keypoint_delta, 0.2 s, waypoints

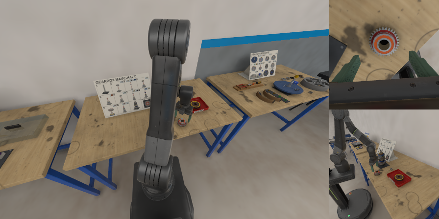R 127 602 526, 0 100 0, 85 0 -53, 94. Camera 688, 0 70 71, 100 0 0

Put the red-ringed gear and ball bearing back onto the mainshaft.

R501505501
